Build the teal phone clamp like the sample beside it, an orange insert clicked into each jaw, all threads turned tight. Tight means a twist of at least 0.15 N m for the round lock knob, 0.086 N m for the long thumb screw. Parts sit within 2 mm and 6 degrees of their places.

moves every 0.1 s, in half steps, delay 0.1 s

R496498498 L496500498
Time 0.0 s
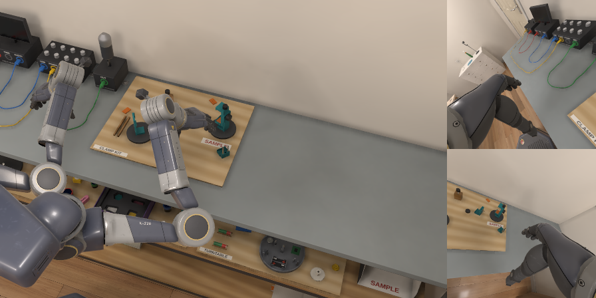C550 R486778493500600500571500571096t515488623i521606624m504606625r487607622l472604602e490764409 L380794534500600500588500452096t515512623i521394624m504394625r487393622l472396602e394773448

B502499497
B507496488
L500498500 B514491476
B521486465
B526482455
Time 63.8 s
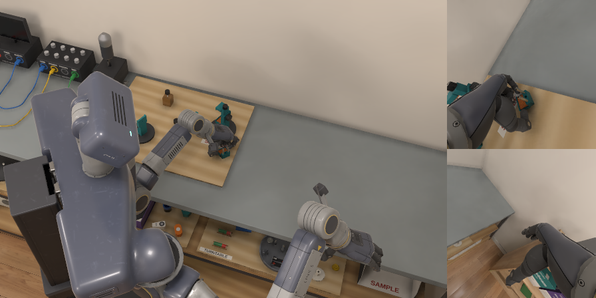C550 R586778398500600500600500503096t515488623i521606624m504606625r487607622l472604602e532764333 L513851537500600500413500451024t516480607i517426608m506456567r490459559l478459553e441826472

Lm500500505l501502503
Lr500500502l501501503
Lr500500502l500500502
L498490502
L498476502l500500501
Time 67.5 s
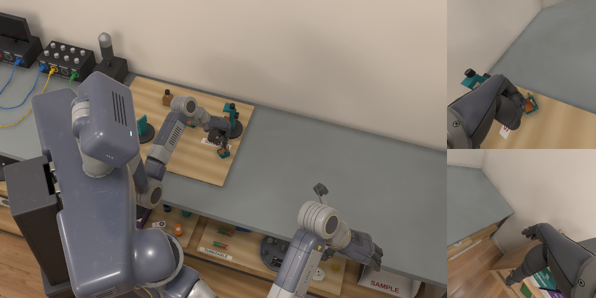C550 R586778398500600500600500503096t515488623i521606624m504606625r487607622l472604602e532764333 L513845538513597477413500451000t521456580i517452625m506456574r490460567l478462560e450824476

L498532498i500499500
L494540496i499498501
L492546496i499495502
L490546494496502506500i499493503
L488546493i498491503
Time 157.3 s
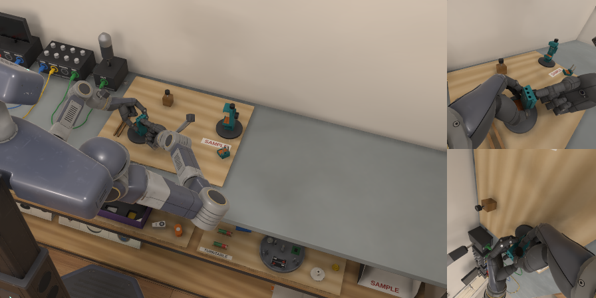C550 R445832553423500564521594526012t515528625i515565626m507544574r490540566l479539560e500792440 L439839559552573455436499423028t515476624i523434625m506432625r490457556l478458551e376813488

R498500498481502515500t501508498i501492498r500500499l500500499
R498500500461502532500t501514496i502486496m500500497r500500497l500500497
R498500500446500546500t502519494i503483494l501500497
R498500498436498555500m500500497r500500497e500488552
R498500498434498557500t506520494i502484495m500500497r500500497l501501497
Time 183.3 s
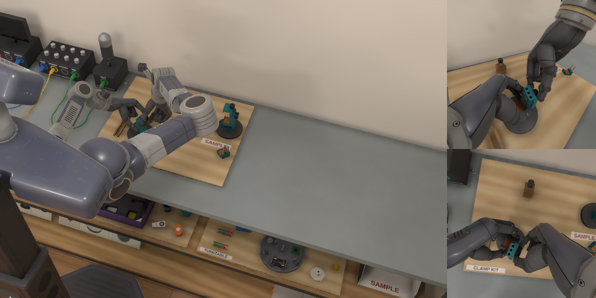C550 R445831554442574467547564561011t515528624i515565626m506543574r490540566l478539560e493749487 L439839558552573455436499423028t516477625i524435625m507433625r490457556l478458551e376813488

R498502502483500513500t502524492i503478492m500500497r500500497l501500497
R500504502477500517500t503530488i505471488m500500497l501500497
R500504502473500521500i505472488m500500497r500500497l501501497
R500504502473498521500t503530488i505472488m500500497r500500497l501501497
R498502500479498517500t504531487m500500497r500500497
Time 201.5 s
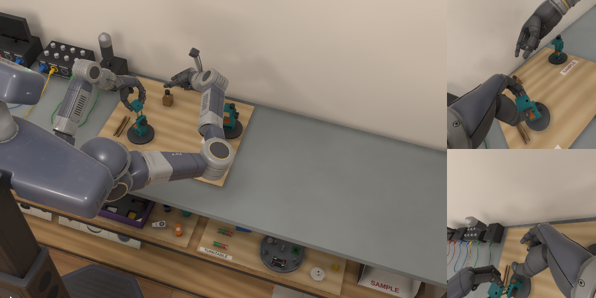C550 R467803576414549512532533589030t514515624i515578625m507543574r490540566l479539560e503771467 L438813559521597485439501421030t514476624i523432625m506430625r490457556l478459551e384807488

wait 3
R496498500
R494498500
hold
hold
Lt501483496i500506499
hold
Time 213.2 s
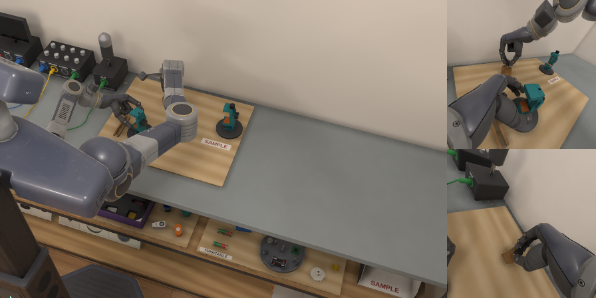C550 R461835597500600501480499598011t515532624i524556626m506559625r490543556l478542551e480767496 L435836561562561452439500421048t515485624i524422625m506422625r490460566l479461559e377812489

L513514485
L506506492
hold
hold
Lt500496500i500504500m500504500
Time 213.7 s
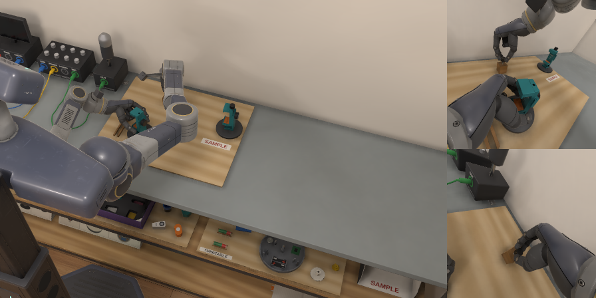C550 R461835597500600501480499598011t515532624i524556625m507559626r490543556l478542551e480767496 L438839558562561452439500421048t515485624i524422625m506422625r490460566l479461559e377813486

Lt500495500i500505500
Lt500495500m500504500
Lt500496500i500504500m500504500
Lt500496500i500504500m500504500
Lt500496500i500504500m500504500
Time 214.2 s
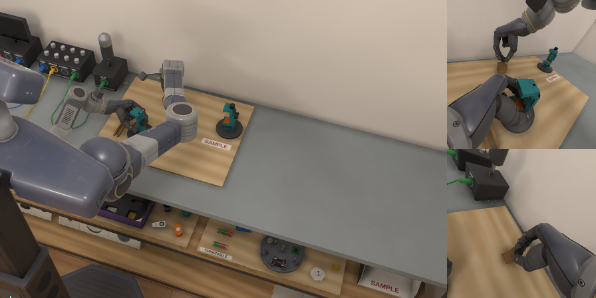C550 R461835597500600501480499598011t515532624i524556625m507559626r490543556l478542551e480767496 L438839558562561452439500421036t515479624i524428625m506428625r490460566l479461559e377813486

Lt500496500i500504500m500499500
Lt500496500i500499500
Lt500496500i500499500
L498498498t500496499i500503499m500504499
Lt501492498i499507499m500506499r500500497l501500497
Lt501491498m500506499
Lt501489498i499507499m500506499r500500497
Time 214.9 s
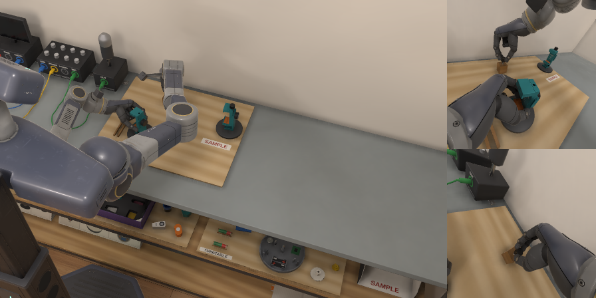C550 R461835597500600501480499598011t515532624i524556625m507559626r490543556l478542551e480767496 L438839558562561452439500421030t515474624i524430625m506428625r490460565l479461559e377813486

Lt501487496m500506498r500500497l501500497
hold
Lt501485496i499508498m500508498r500500497l500500498
Lr500499497l500500498
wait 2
Lr500499498l500499499
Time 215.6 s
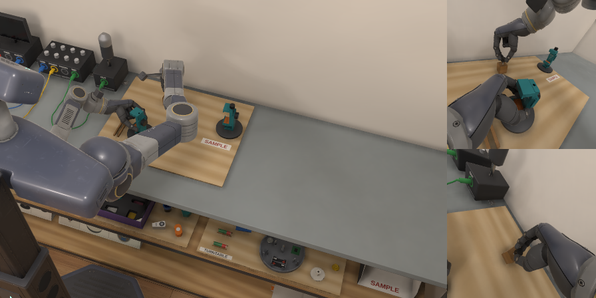C550 R461835597500600501480499598011t515532624i524556625m507559626r490543556l478542551e480767496 L438839558563561452439500421028t515474624i523432625m506430625r490459558l479461553e377813486

hold
Rt503515495m499492496 L498500498
Lr499499499l500499499
L498502498
L498504498
Li500508498r500498499l500499499
Lt501482495i499509498m499509497
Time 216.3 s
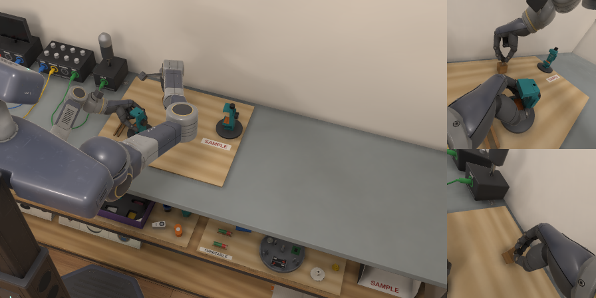C550 R461835597500600501480499598010t516532624i524557625m506559625r490543556l478542551e480767496 L438839558563561452439500421028t515474624i523432625m506430625r490458556l478459551e377813486

Lt501480495i499510498m499510497
Lt501479494i499511498
R500496498 Li499511497
R500484498
R498468498
R498450496
R498438494500498500500
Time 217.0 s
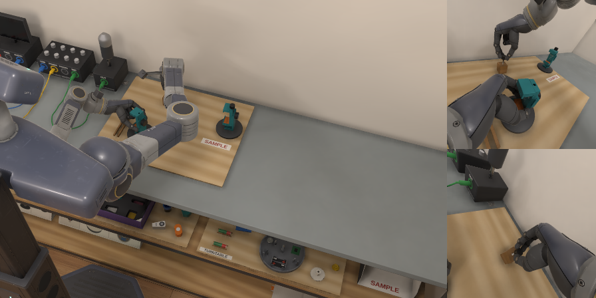C550 R461833597500600501480499598010t516532624i524557625m506559625r490543556l478542551e481765496 L438839558563561452439500421028t516474624i524432625m506430625r490457556l478458550e377813486

R489444480500482500500
R481456467500464500500
R478464457500452500500e521496483
R476470453500448500500
R474472451500446500500t501515495i498492497m500493497
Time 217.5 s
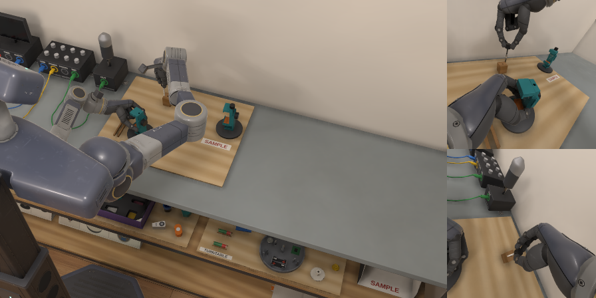C550 R458819592500600501462499593010t516532624i524557625m506559625r490543556l478542551e487761492 L438839558563561452439500421028t516474624i524432625m506430625r490457556l478458550e377813487

R472474451498446500500
R474474453498448500500
R474474451500448500500
R474474451500446500500e496492506
R474474451498446498500
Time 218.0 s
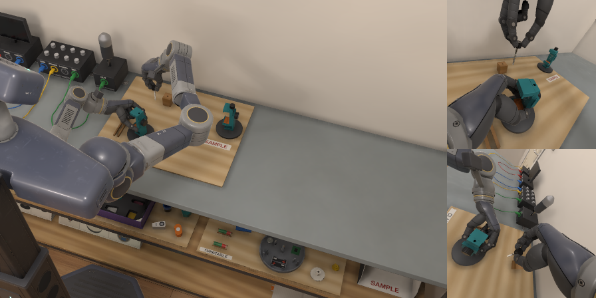C550 R451811578500600501419499558011t516532624i524557625m507559625r490543556l478542551e490762489 L438839558563561452439500421028t516474624i524432625m506430625r490457556l478458550e377813487

R474474453498446498500
R472474453500446500500
R474474453500448500500
R474474451498448500500e487486513
R474478453498448500500e485482515
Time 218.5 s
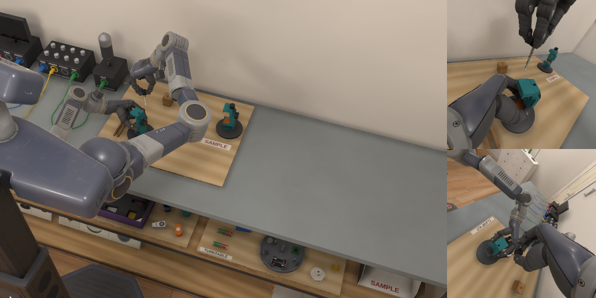C550 R444804565500600502400500510011t516532624i524557625m507559625r490543556l478542551e488760491 L438839558563561452439500421028t516474624i524432625m506430625r490457556l478458550e377813487

R476486459500454500500
R487504475500472500500
R496516490
R498514498
R498504498
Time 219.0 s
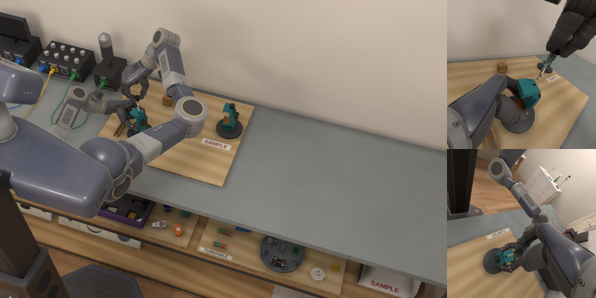C550 R440803557499600501403500477011t516532624i524557625m507559625r490543556l478542551e486759493 L438839558563561452439500421028t516474624i524432625m506430625r490457556l478458550e377813487

hold
hold
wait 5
R498500500
hold
hold
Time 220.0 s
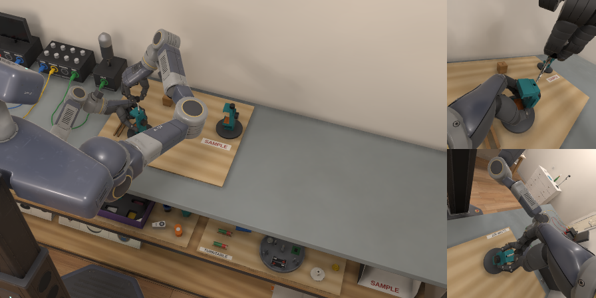C550 R439804557499600501403499477011t516532624i524557625m507559625r490543556l478542551e486759494 L438839558563561452439500421028t516474624i524432625m506430625r490457556l478458550e377813487

hold
R498502498
R498506500498500498500
R498506500
R498504500498500500500
R500504498
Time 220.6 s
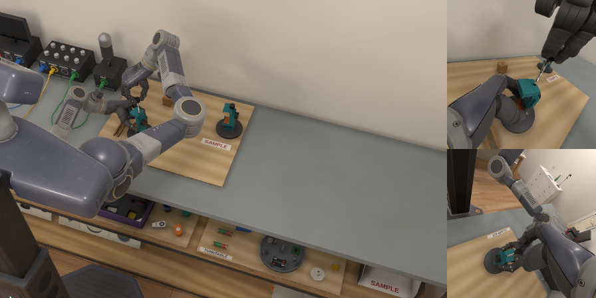C550 R439805557500600500403500477011t516532624i524557625m507559625r490543556l478542551e485760494 L438839558563561452439500421028t516474624i524432625m506430625r490457556l478458550e377813487

hold
R500500498
R500500500 Lt500480494m500510496
hold
R496500500
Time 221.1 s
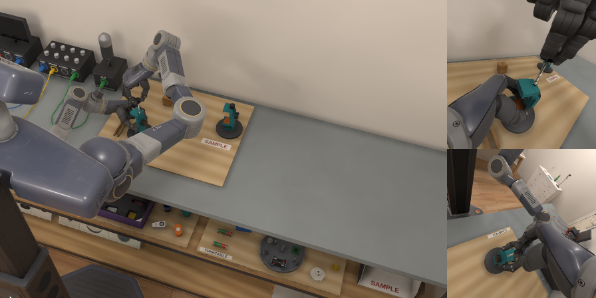C550 R440806557500600499403499477011t516532624i524557625m507559625r490543556l478542551e485760494 L438839558563561452439500421028t516474624i524432625m506430625r490457556l478458550e377813487

hold
R496502496
hold
R498500494
R500500496
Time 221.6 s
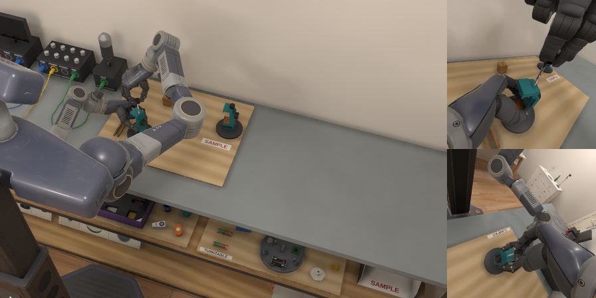C550 R439806557500600499403499477011t516532624i524557625m507559625r490543556l478542551e485760494 L438839558563561452439500421028t516474624i524432625m507430625r490457556l478458550e377813487

R502500498
R502500500
hold
R498500500
R496500500
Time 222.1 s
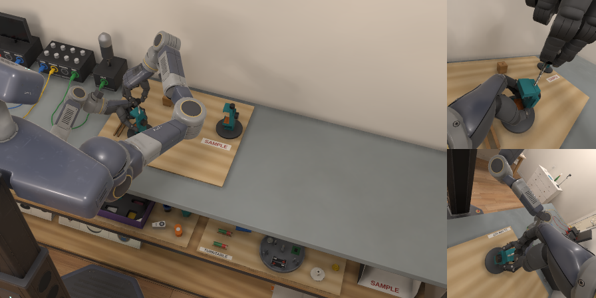C550 R440806557499600499403499477011t516532624i524557625m507559625r490543556l478542551e485761494 L438839558563561452439500421028t516474624i524432625m507430625r490457556l478458550e377813487

R496500498
hold
hold
R498500498
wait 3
R498504496
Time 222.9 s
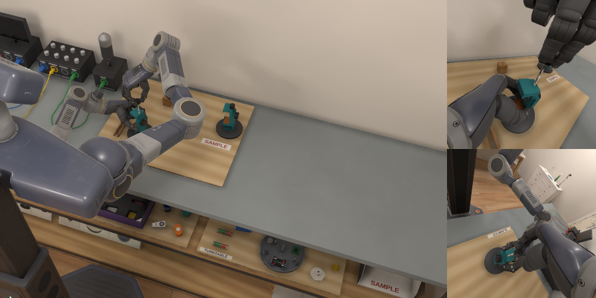C550 R439807557500600499403499477011t516532624i524557625m507559625r490543556l478542551e485761494 L438839558563561452439500421028t516474624i524432625m507430625r490457556l478458550e377813487

R498508496
R500512496
R500516496502500500500
R498520496
R498520496
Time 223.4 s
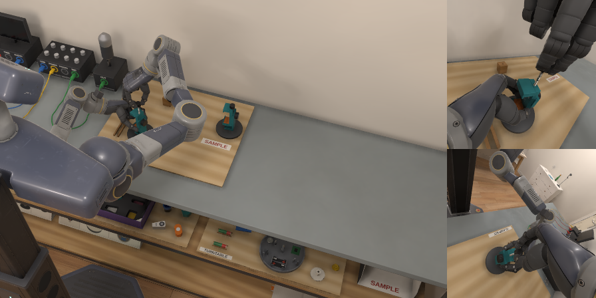C550 R440810557500600500403500477011t516532624i524557625m507559625r490543556l478542551e485763494 L438839558563561452439500421028t516474624i524432625m507430625r490457556l478458550e377813487

R500522498e498504500
R500526498
R498524498
R498522498
R500514498
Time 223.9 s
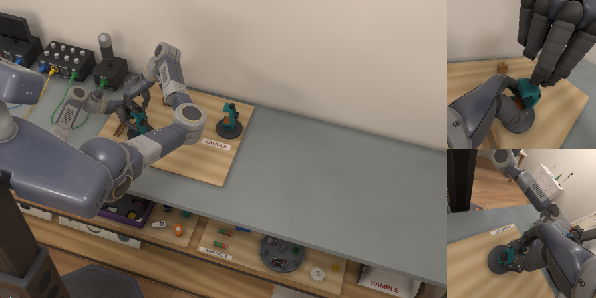C550 R440817557499600500403500477011t516532624i524557625m507559625r490543556l478542551e485765493 L438839558563561452439500421028t516474624i524432625m507430625r490457556l478458550e377813487

R500508498
hold
hold
hold
R500502498500528500500
R500504498500558500500e544514454
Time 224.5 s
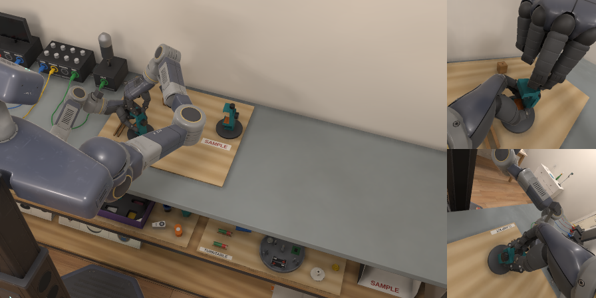C550 R439818557499600500402500480010t515532624i524556625m507559625r490543556l478542551e485766493 L438839558563561452439500421028t516474624i524432625m507430625r490457556l478458550e377813487

R500504496502580498500
R500502498500594498500e555506432
R500502498500594500500
R500502500500586500500e536482454
R500502500502580500500
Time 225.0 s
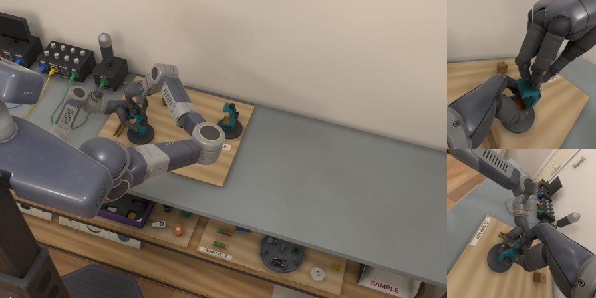C550 R439819557501600500413500549010t515533624i524556625m507559625r490543556l478542551e498768478 L438839558563561452439500421028t516474624i524432625m507430625r490457556l478458550e377812487

R500502498502576500500
R500502498500572500500e506484496
R500502500500572500500
R500502500500574500500
R500502500500582500500
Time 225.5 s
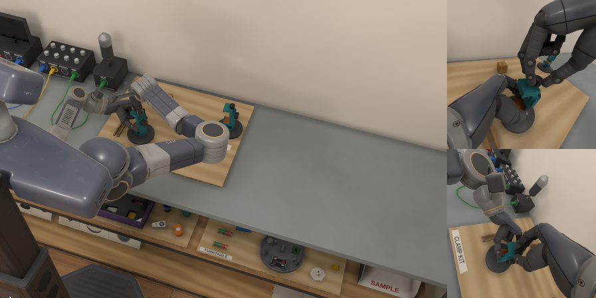C550 R439819557501600500472500596010t515533624i524557625m507559625r490543556l478542551e501762474 L438839558563561452439500421028t516474624i524432625m507430625r490457556l478458550e377813487

R500502500500592498500e462510552
R500502500500598498500e447508566
R500502500500602498500
R502502500500604498500e425514571
R502502500500604498500
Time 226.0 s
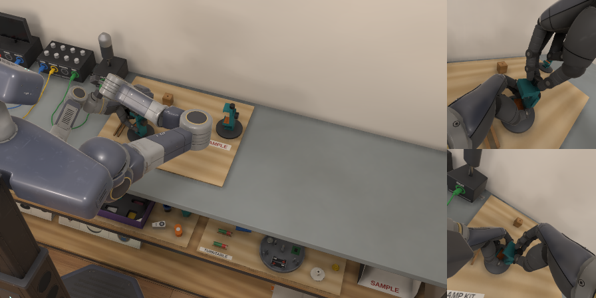C550 R439819557500600500549500587010t515533624i524556625m507559625r490543556l478542551e490765488 L438839558563561452439500421028t516474624i524432625m507430625r490457556l478458550e377813487

R502502500500596498500e420514556
R502502498500582498500
R500502496500556498500e457496526
R500502496500526500500
Rt504515496
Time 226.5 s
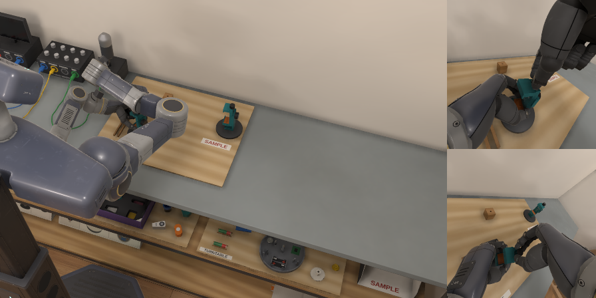C550 R440819557501600499597500526010t515532624i524556625m507559625r490543556l478542551e473767501 L438839558563561452439500421028t516474624i524432625m507430625r490457556l478458550e377813487

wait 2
Rt501508498i499497499m500497499
Rt499500500i500499500m500501500
Rt500499500i500501500m500502500
R500502498t500497500i500503500m500503500
Rt500497500i500504500m500504500
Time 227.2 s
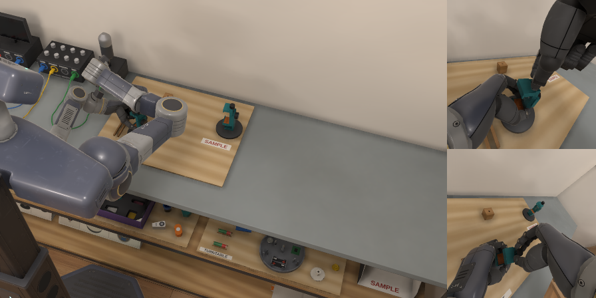C550 R440819557500600499597500523014t515530625i524557625m507560625r490543556l478542551e472767501 L438839558563561452439500421028t516474624i524432625m507430625r490457556l478458550e377812487

Rt500495500i500509500m500505500r500499502l500499501
Rt500497500r500500504l501498505
Rt500500499r500499504l500499503
Rt500502500r500497504l501498503
Rt500501500r500498504l501498503
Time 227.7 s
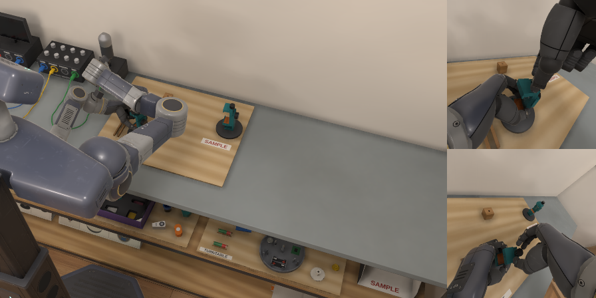C550 R440819557500600499597500523025t515526624i524566625m507566625r490542560l478540555e472767501 L438839558563561452439500421028t516474624i524432625m507430625r490457556l478458550e377813487

R498496498500484500500i499500500r500499505
R498494496500456502500r500501503
R500496496502430502500r500500502l500500501e561486465
R502498496502410502500
R500498498500400500500r500500501l500501501e579482438
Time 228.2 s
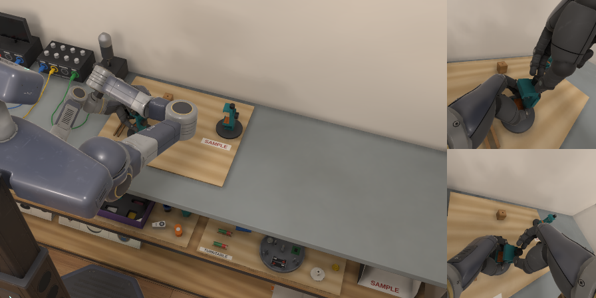C550 R440819557500600500580501559024t515527624i523567625m507566625r490540565l479538558e480765497 L438839558563561452439500421028t516474624i524432625m507430625r490457556l478458550e377813487

R498498498500396500500
R498498498500396500500l500501501e567484429
R500500498500398502500
R500498500500406502500e540476448
R500498500502418502500
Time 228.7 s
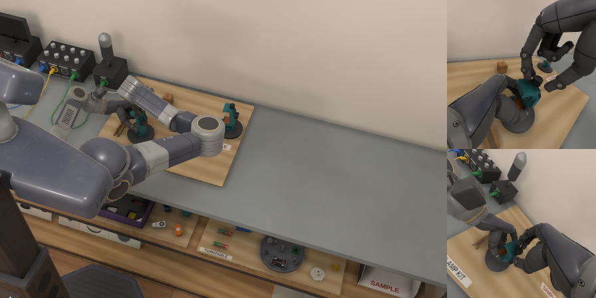C550 R440819556500600499504501600024t515527624i523567625m507566625r490541566l478539559e499761479 L438839558563561452439500421028t516474624i524432625m507430625r490457556l478458550e377813487

R498498500502428502500
R498498500500432502500
R498498502500432500500
R498500500500428500500
R498500500500420500500
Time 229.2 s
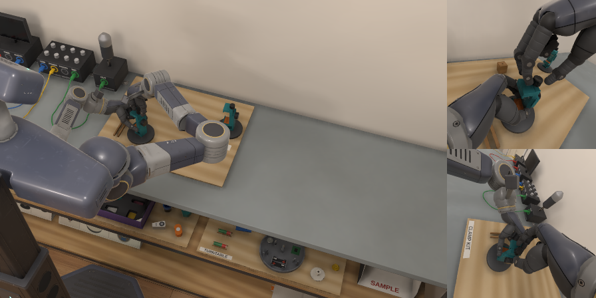C550 R440818557500600499433501574024t515527624i523567625m507566625r490541566l478539559e502761474 L438839558563561452439500421028t515474624i524432625m507430625r490457556l478458550e377812487

R498500498500414500500
R498500498500408500500
R496498498500400500500
R496498498502408500500e435484575
R498498498502424500500
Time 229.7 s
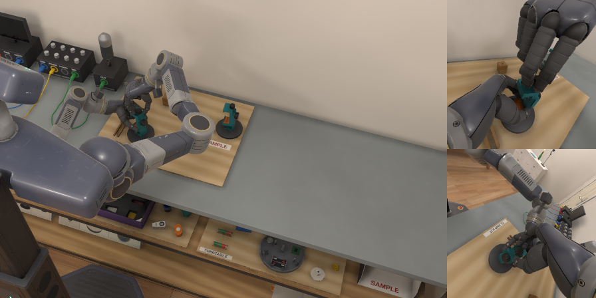C550 R440818557500600499400500497024t515527624i523567625m507566625r490541566l478539559e490768487 L438839558563561452439500421028t516474624i524432625m507430625r490457556l478458550e377812487

R500498498500454500500
R498498498500482500500
hold
hold
Rt500505500i500495500m499495500
